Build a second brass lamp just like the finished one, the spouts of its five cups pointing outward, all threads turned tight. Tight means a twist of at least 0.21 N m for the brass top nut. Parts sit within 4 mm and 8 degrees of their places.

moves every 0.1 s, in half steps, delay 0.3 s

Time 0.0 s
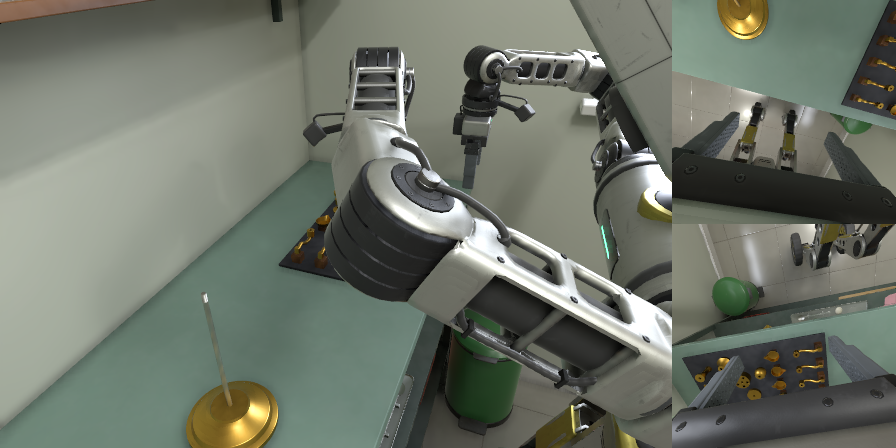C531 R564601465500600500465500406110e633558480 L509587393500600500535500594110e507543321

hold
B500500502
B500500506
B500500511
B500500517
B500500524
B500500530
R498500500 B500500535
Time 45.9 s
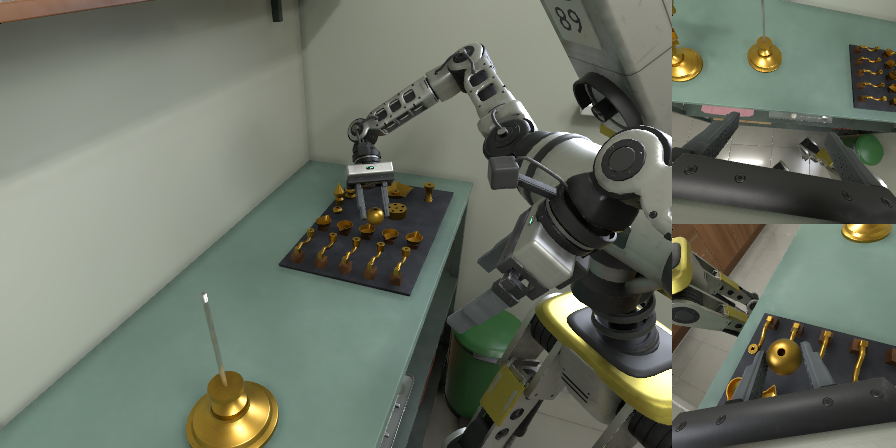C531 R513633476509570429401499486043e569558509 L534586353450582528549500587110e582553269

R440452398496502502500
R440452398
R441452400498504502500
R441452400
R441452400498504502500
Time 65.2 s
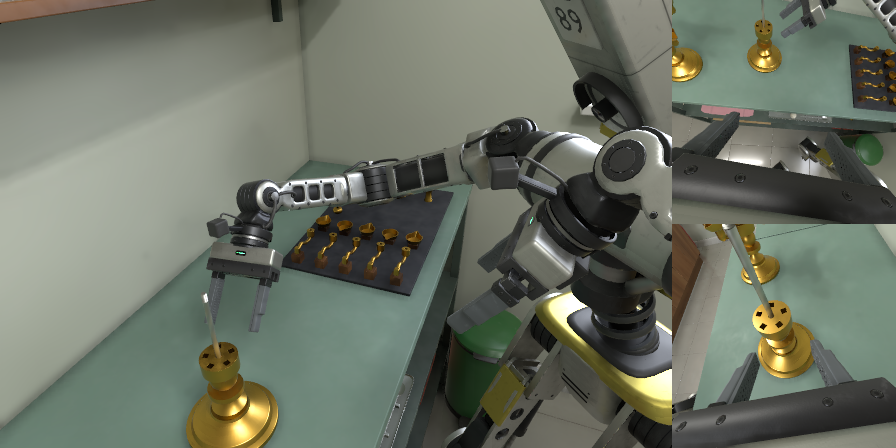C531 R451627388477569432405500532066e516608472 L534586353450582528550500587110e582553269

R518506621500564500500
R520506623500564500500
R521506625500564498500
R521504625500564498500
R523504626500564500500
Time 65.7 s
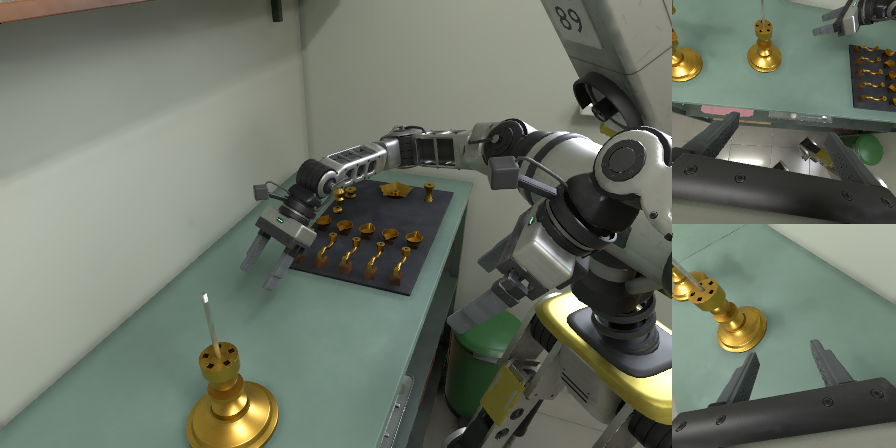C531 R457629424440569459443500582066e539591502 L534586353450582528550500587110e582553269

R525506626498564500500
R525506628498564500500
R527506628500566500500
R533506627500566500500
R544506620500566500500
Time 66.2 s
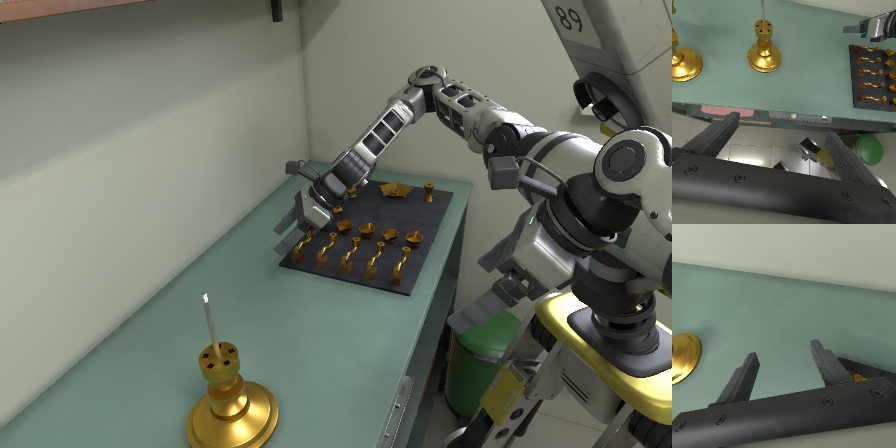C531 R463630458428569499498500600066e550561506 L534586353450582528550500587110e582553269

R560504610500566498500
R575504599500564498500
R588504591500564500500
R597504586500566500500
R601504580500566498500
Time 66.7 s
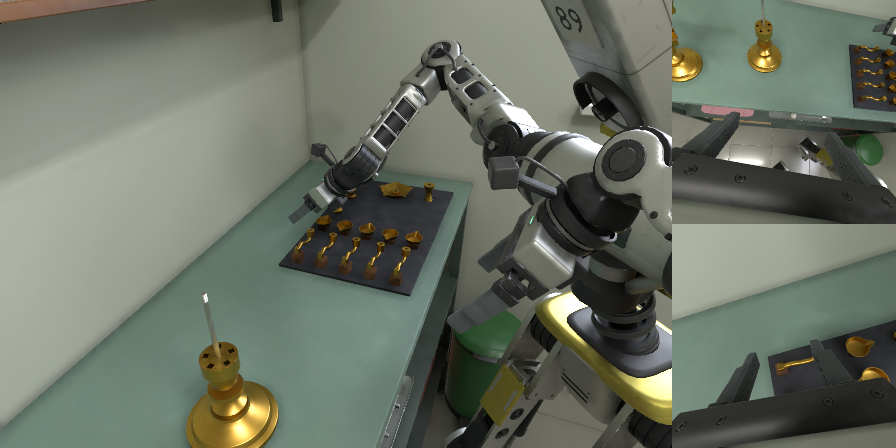C531 R476632490440569540556501583066e556552505 L534586353450582528550500587110e582553269

R605504579500566498500
R606504577500564498500
R606504577500564498500
R606504575500566498500
R606504573500566498500
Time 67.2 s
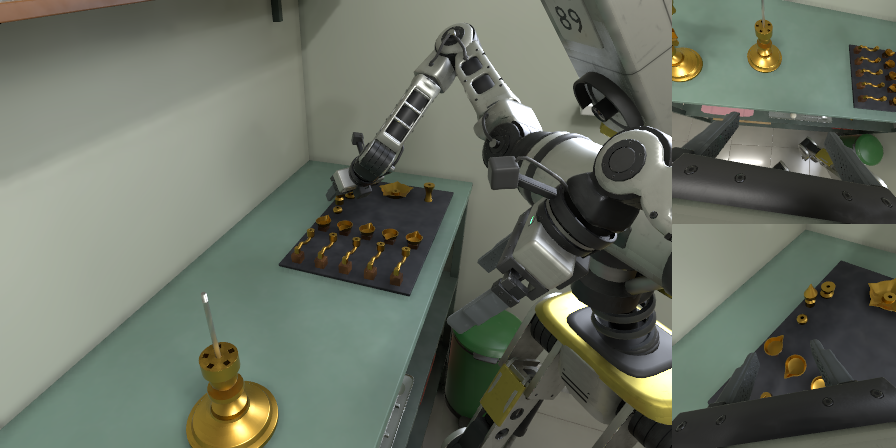C531 R502632513473569567593501537066e563545504 L534586353450582528550500587110e582553269

R604504571500564500500
R604504571500564500500
R605502569498564498500
R601502566498562498500
R597506564500560500500
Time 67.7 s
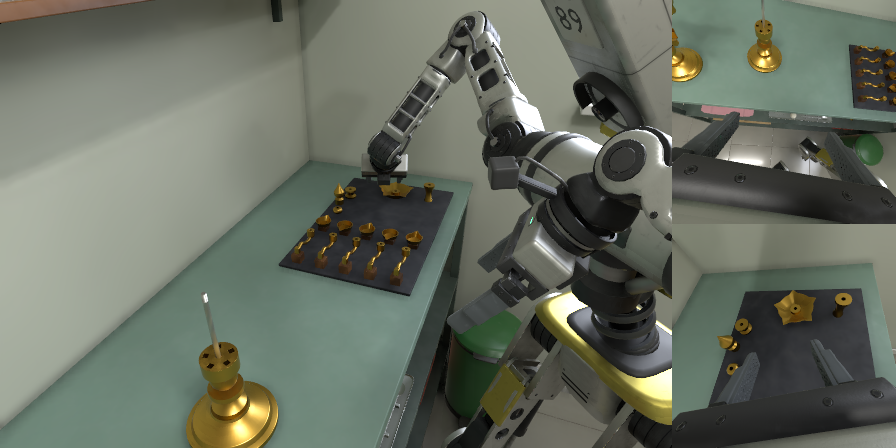C531 R528633531511569571599501484066e568541502 L534586353450582528550500587110e582553269

R586512554500554500500
R569522544500544500500
R547530530500530500500
R526534517500516500500
R511530507500508500500
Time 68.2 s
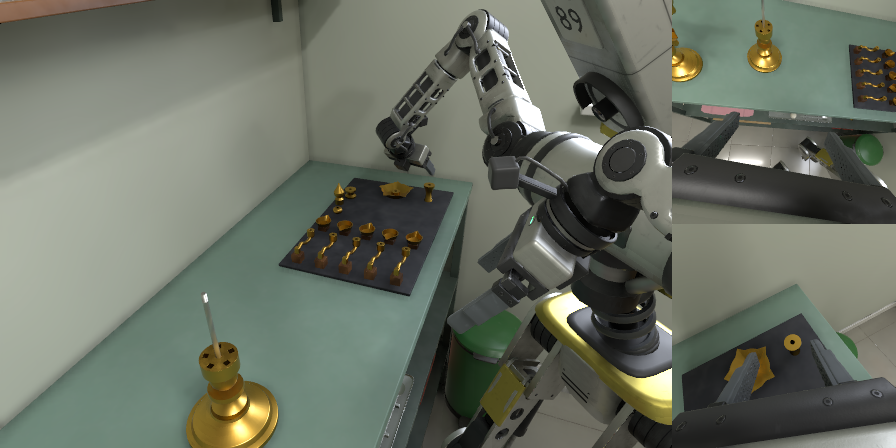C531 R557635550550570551571500430066e571542503 L534586353450582528550500587110e582553269

R504520500
R500510500
hold
hold
hold
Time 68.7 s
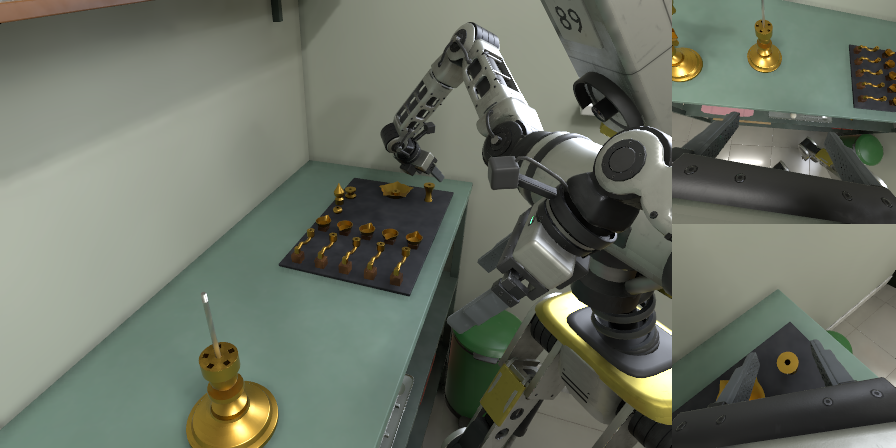C531 R562643553556570545562500422066e568547505 L534586353450582528550500587110e582553269

R500504500500500500479
R502510500
R502520500
R500528500
R500532500
R500528500
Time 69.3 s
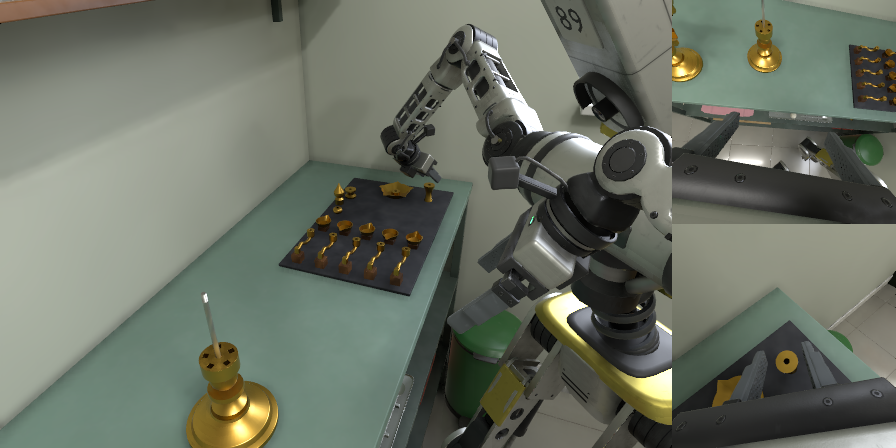C531 R562644553556570545562500422045e567548506 L534586353450582528550500587110e582553269

R500520500
R500512500
hold
hold
hold
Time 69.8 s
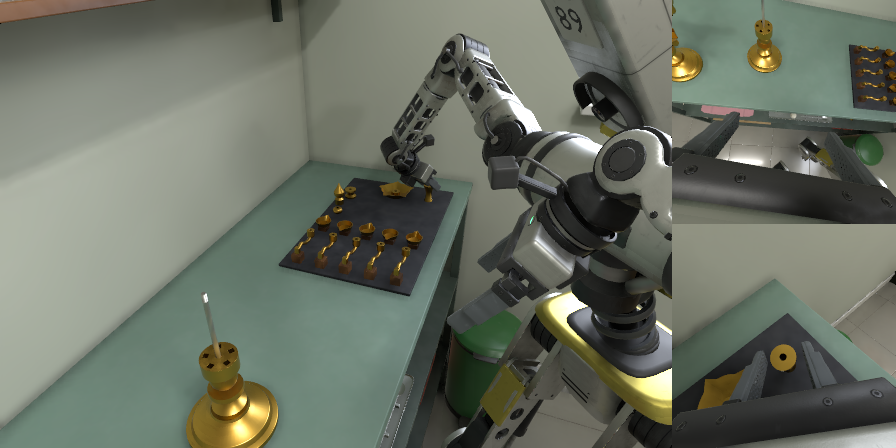C531 R562651553556570545562500422045e564552507 L534586353450582528550500587110e582553269

R500500500500500500460
R500500500500500500460
R500500500500500500460
R500500500500500500490
R500496500500500500490
R500488500500500500490
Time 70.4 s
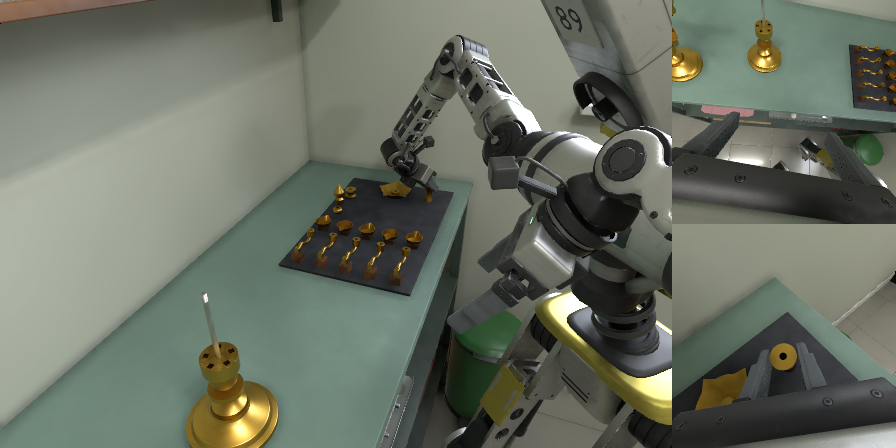C531 R562652553556570545562500422031e564553507 L534586353450582528550500587110e582553269

R496474498500496498500
R489460491500492498500
R475452477502486500500
R454452460502474500500
R434460442500462500500
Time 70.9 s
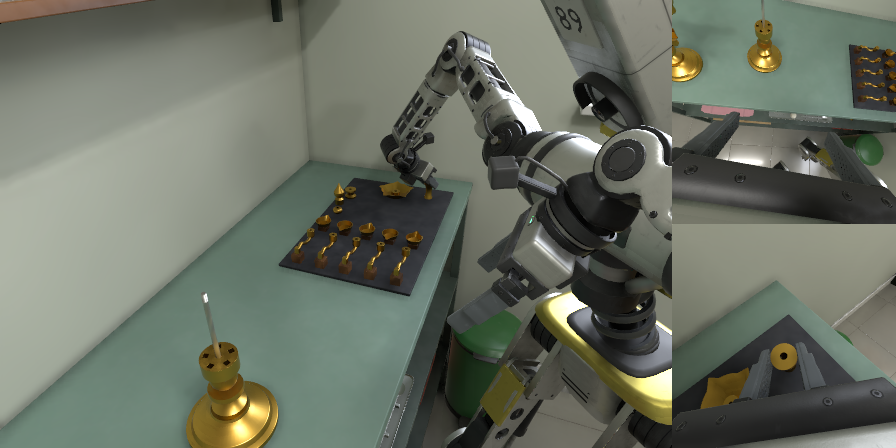C531 R561647552555569546565500424031e566549506 L534586353450582528550500587110e582553269

R420468428500454498500e505482491
R411472421500450498500
R407474419500448500500
R407476417500446500500
R405478416502446498500
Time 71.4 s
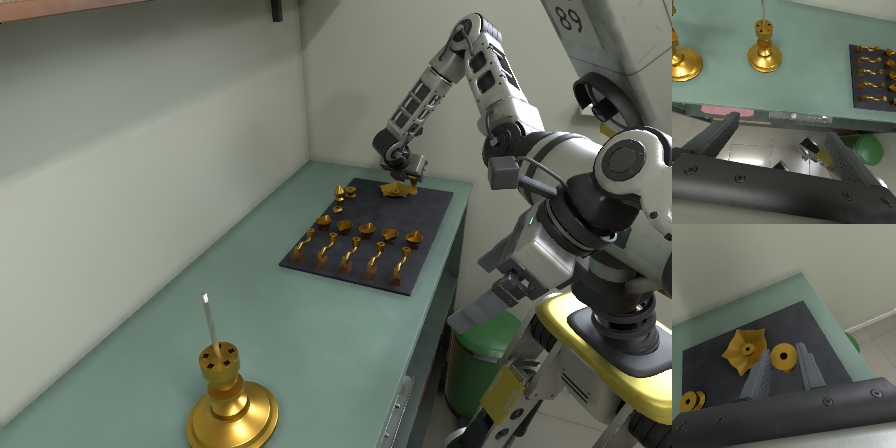C531 R545637538538569562585500447031e568542503 L534586353450582528549500587110e582553269

R405476416502448498500
R405476414500448500500
R406476412500446500500
R406476412502446500500
R404476412502446500500
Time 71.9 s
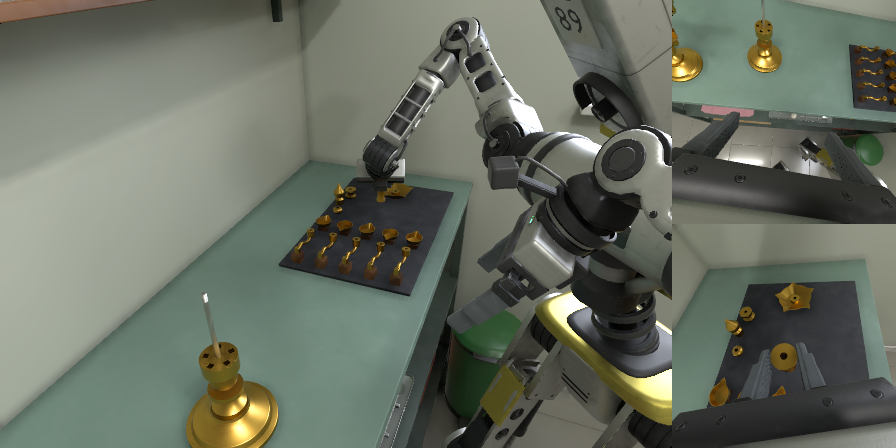C531 R517630513501568573600499499031e562545504 L534586353450582528549500587110e582553269

R404476410500446500500
R406476408500448502500
R406476408500448502500
R406476406502446500500
R406476406502446502500
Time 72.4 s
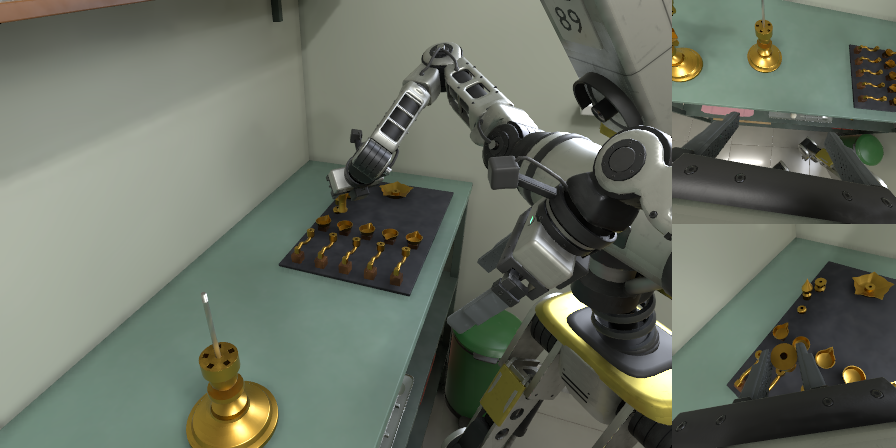C531 R491623489465568565588499548031e551560506 L534586353450582528550500587110e582553269

R408476407500446502500e453622474
R409474405500446502500e448604460
R411472401502446502500e445578453
R415472399502446502500
R428468395500446502500
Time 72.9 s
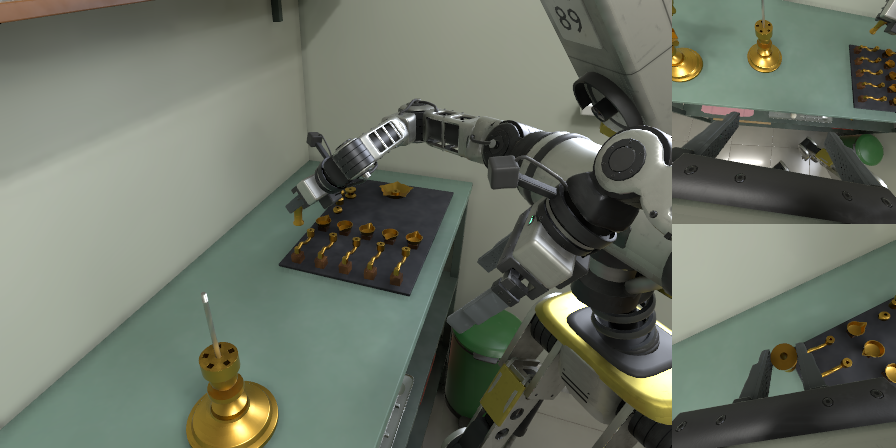C531 R466616463438567541554499584031e538591501 L534586353450582528550500587110e582553269

R446462391500448504500
R469456386500452504500
R488450382500454502500
R498446379500456502500
R504444380500458502500
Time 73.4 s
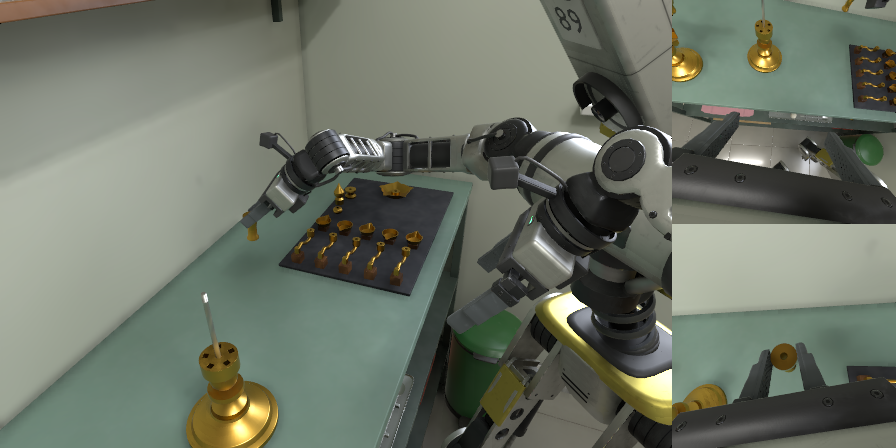C531 R450607435425566508510499599031e524601487 L534586353450582528549500587110e582553269

R506444380500458502500
R508444380498456500500
R508446380498458500500
R508446382500458502500
R505454390500462502500
